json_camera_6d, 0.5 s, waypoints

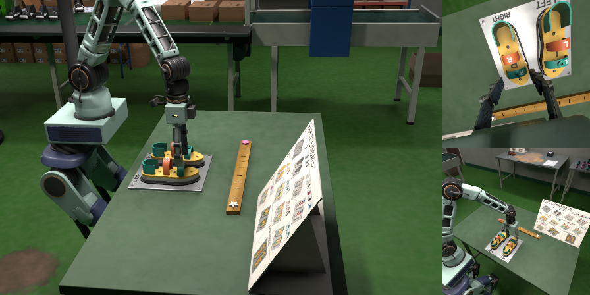R -126 22 1568, 3 90 43, 12 -43 89, 69. Base. Camera 1616, -3 -90 -43
{"arm": {"position": [-0.126, 0.022, 1.568], "rotation": [-0.992, -0.027, 0.124, 0.124, -0.431, 0.894], "gripper": 0.069}, "base": [0.000, 0.000, 0.000]}

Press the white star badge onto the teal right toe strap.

{"arm": {"position": [-0.068, 0.036, 1.505], "rotation": [-0.976, -0.075, 0.203, 0.215, -0.427, 0.878], "gripper": 0.042}, "base": [0.000, 0.000, 0.000]}
